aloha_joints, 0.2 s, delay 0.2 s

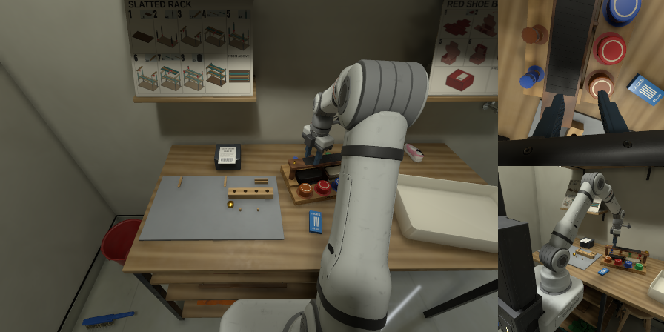R joints 9 33 92 0 55 53, 626 -93 178, 0 0 -100, -88 -47 0, 40. Torso joints 498. Base. Head 0 44. Camera 6 150 733, 72 0 -69, 0 -100 0
[0.161, 0.574, 1.611, -0.005, 0.957, 0.929, 0.37, 0.498, 0.000, 0.000, 0.000, 0.000, 0.767]

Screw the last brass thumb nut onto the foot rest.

[-0.010, 0.503, 1.759, 0.001, 0.885, 0.646, 0.37, 0.498, 0.000, 0.000, 0.000, -0.001, 0.768]
